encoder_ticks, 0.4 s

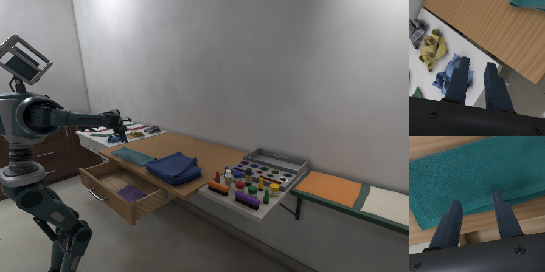R joints 77 6 -85 70 -115 89 64, 537 1 932, 18 -10 -98, 1 -99 10, 37. L joints 106 80 -132 134 14 -41 -165, 456 270 992, 79 -19 -58, -61 -29 -74, 20. Torso joints 442. Base. Camera -175 -1417 1403, 71 64 -29, 67 -75 -1
2922,2114,1075,2849,740,3063,2772,37,3256,2954,543,3575,2204,1587,173,20,442,0,0,2048

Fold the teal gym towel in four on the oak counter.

2922,2115,1075,2852,740,3063,2773,37,3257,2954,543,3576,2204,1586,174,20,442,6,61,2048
